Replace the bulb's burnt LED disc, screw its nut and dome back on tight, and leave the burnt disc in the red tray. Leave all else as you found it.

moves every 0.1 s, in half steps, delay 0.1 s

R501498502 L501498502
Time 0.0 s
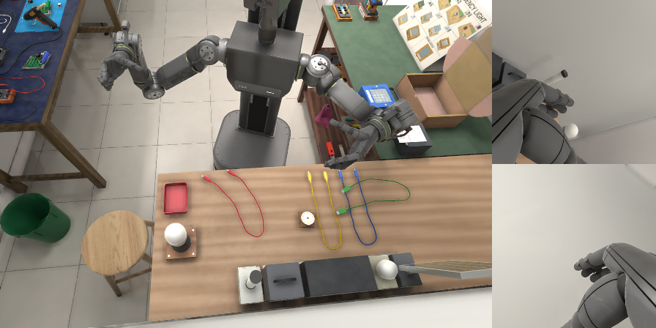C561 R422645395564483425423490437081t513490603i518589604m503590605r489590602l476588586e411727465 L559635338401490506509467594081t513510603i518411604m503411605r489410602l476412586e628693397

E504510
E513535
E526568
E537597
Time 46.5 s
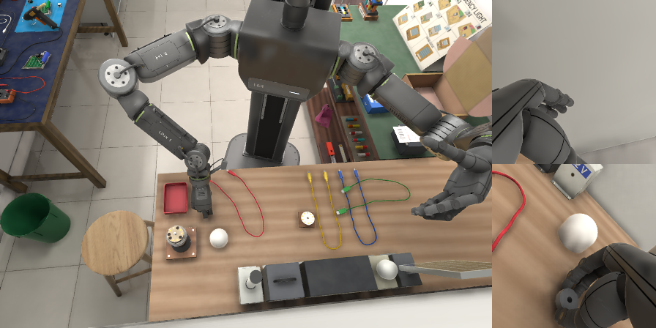C561 R481723326500600500512500401018t512522605i521553606m505553605r492536549l482535544e423642387 L571585292401490506509467594081t513510603i518411604m503411605r489410602l476412586e640643351

hold
R498500501500502500500t501506499i499496499m500499500
R498500501500506500500t500502500i499498500
R498500501500508500500t500499500i500501500m500501500
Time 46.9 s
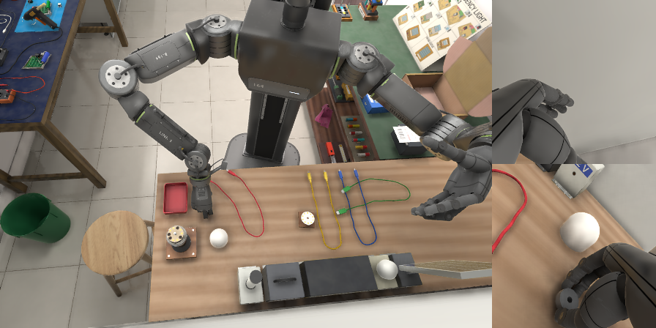C561 R481723326500600500512500401019t512522605i521553606m505554605r492536549l482535544e423642387 L571585292401490506509467594081t513510603i518411604m503411605r489410602l476412586e640643351

R501496502500510500500t500499500i500501500m500501500
R501480502t500498500i500502500m500502500
R501460502t500498500i500503500m500503500
R498438499t500495500i500507500m500506500r500500501l500500501e493462506
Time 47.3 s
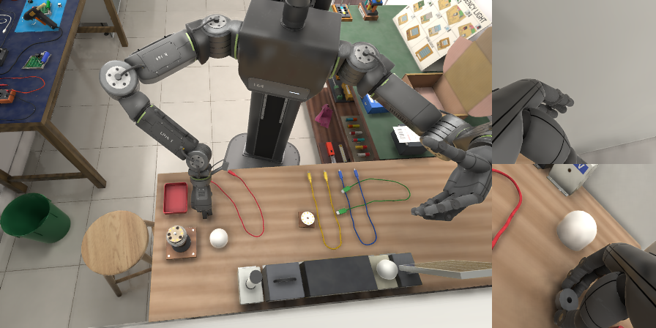C561 R481722326500600500507500400023t512520605i521555606m505555605r492536549l482535544e423642387 L571585292401490506509467594081t513510603i518411604m503411605r489410602l476412586e640643351

R494422495i500508500m500507500e493448510
R493402492r500498503l501498503e491436513
R493386490r500498503l501498503
R489372484r500499503
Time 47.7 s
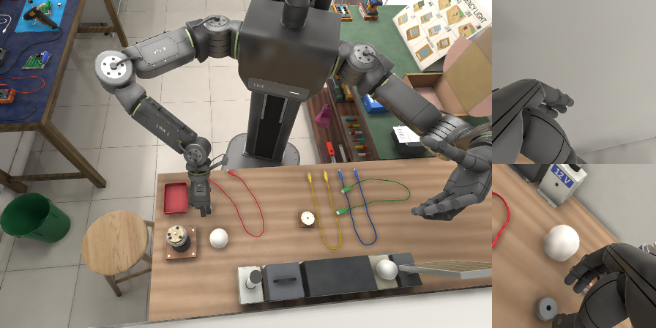C561 R480711326500600500507500400034t512516605i521563606m505562605r492535551l482534546e422635388 L571585292401490506509467594081t513510603i518411604m503411605r489410602l476412586e640643351

R486370479m500501500r500499502
R474382460t501494500i499506500m500507500r500500502l500500502
R459400439t501490500i499510500m500510500r500500502e506450507
R444432416e512466492
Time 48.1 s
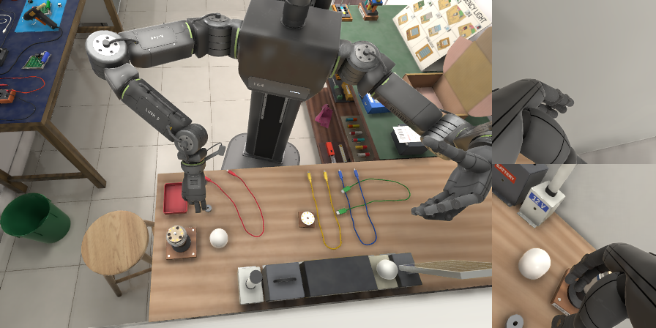C561 R478691322500600500507500400038t512514605i520565606m505565606r492533554l482533548e420625392 L571585292401490506509467594081t513510603i518411604m503411605r489410602l476412586e640643352

R436460402l500500501e520482475
R433484397e525498464
R436500400e526508459
R452518427e521516465
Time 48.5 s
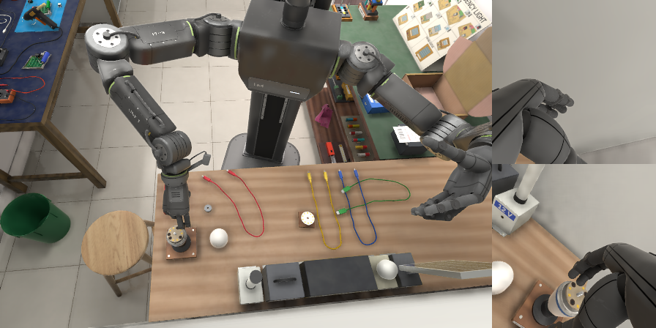C561 R469683307500600501507501400055t513506605i520573606m505573605r492534555l482533550e423621390 L571585292401490506509467594081t513510603i518411604m503411605r489410602l476412586e640643351

R471532456
R487530483
hold
hold
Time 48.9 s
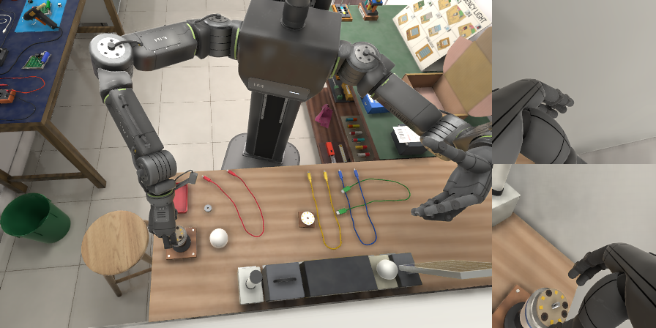C561 R463686297500600501507501400055t513505605i520573606m505573605r492534555l482533550e426623385 L571585292401490506509467594081t513510603i518411604m503411605r489410602l476412586e640643351

hold
hold
R499514502
R499526502
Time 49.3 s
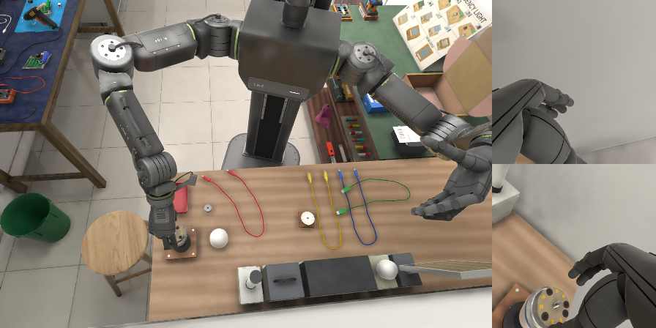C561 R463688297500600500507500400055t513505605i520573606m505573605r492534555l482533550e426624385 L571585292401490506509467594081t513510603i518411604m503411605r489410602l476412586e640643351

R499536502
R501538502
R501528504
hold
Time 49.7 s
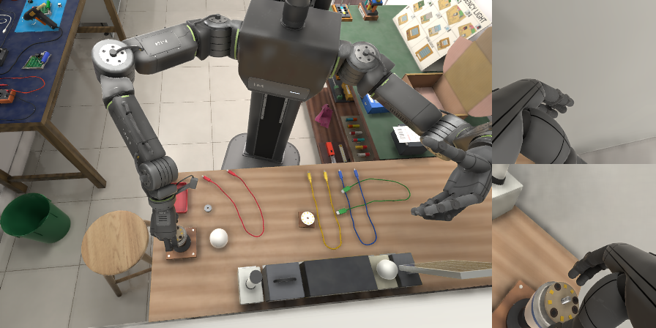C561 R462693297500600500507500400055t513505605i520573606m505573605r492534555l482533550e426626384 L571585292401490506509467594081t513510603i518411604m503411605r489410602l476412586e640643351

hold
Rt500502500m500497500
Rt500507500i500495500m500492500
Rt500511500i500491500m500488500
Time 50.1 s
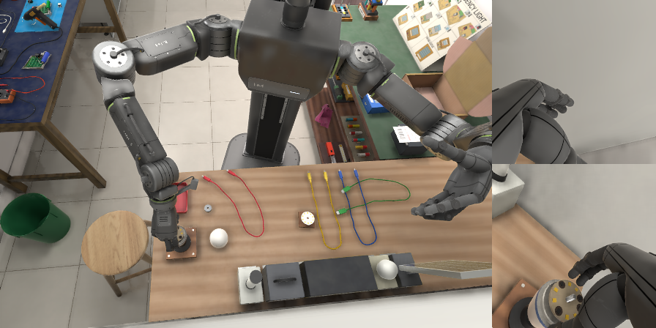C561 R463694297500600500507500400051t513508605i520572606m505569606r492534555l482533550e426627384 L571585292401490506509467594081t513510603i518411604m503411605r489410602l476412586e640643351

Rt500510500i500491500m500495500
Rt500503500m500495500
Rt500499499i500497499m500498499
Rt500504499i500497499m500496499l500500499
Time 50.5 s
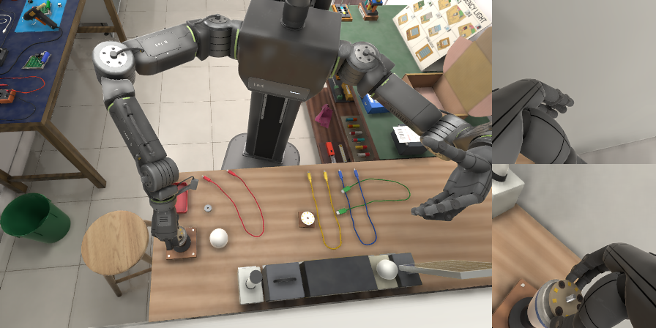C561 R463694297500600500507500400039t513512605i520565606m505564606r492534555l482533550e426627384 L571585292401490506509467594081t513510603i518411604m503411605r489410602l476412586e640643351

Rt500509499m500496499r500500497l500500498
Rl501500498
Rt500509499i500497500m500495499l501500498
Ri500496500r500500498l501500498
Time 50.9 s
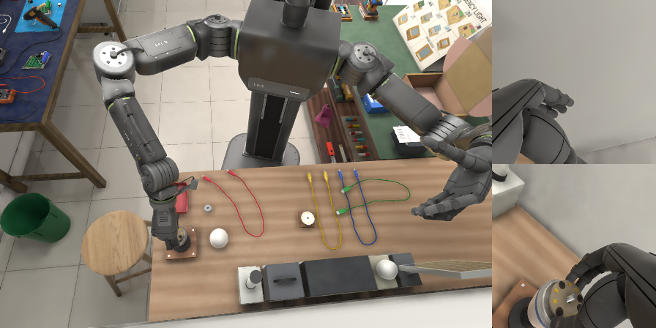C561 R463694297500600500507500400038t513513605i520564605m505563606r492534553l482533548e426627384 L571585292401490506509467594081t513510603i518411604m503411605r489410602l476412586e640643351

Rr500500498l500500498
Rr500500498l500500498
hold
Rt501508499r500501498l500501499
R499496502
R499490502
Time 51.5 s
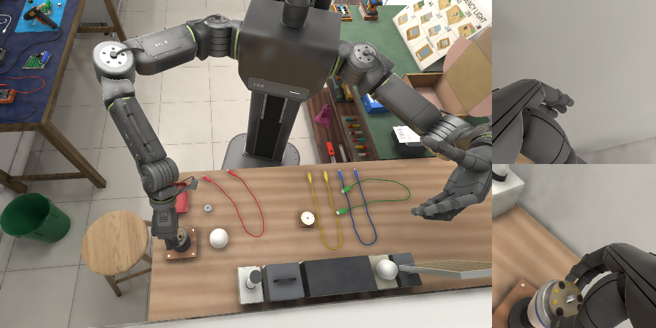C561 R463694297500600500507500400037t513513605i520563606m505563606r492534550l482533545e426627384 L571585292401490506509467594081t513510603i518411604m503411605r489410602l476412586e640643351

R501484502
R501480502r500501499l500501499
R501478502
R501476502
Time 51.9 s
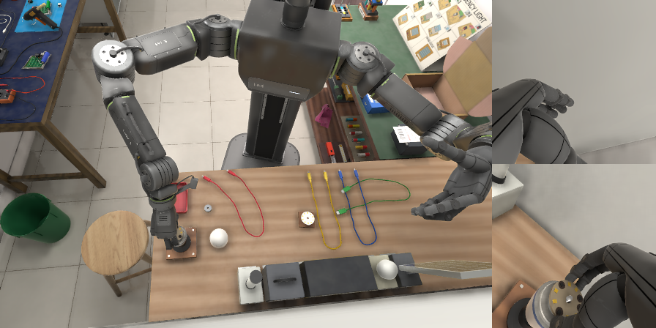C561 R462692297500600500507500400037t513513605i520563606m505563606r492535549l482534545e426626384 L571585292401490506509467594081t513510603i518411604m503411605r489410602l476412586e640643351

R501472502
R501464502e502482501
R501466502e502484501
R501476502e502486501
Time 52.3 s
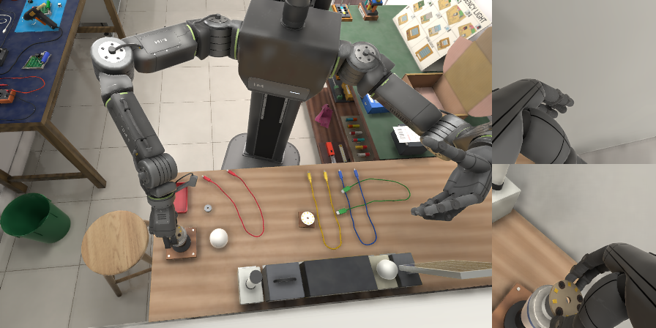C561 R462688297500600500507500400037t513513605i520563606m505563606r492535548l482535544e425625385 L571585292401490506509467594081t513510603i518411604m503411605r489410602l476412586e640643351

hold
hold
R499498502
hold
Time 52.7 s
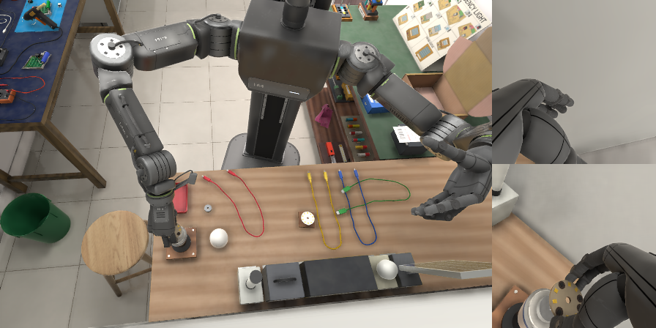C561 R463685297500600500507500400037t513513605i520563606m505563606r492535548l482535544e426623385 L571585292401490506509467594081t513510603i518411604m503411605r489410602l476412586e640643351

R498498507
R493494527500504500500
R487488556500510500500
R479488592500514500500
R472494620500518500500
